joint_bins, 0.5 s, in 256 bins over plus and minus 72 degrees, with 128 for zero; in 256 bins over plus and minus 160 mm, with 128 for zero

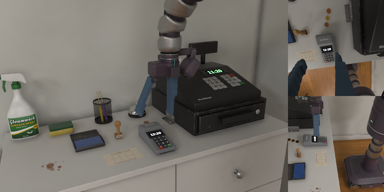R joints -30 16 13 18 -19 19 -160, 600 161 126, 2 1 -100, 0 -100 -1, 106. Torso joints 299. Camera -186 579 480, 88 -36 -32, -39 -92 -4

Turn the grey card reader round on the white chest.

128 128 128 128 128 128 128 233 128
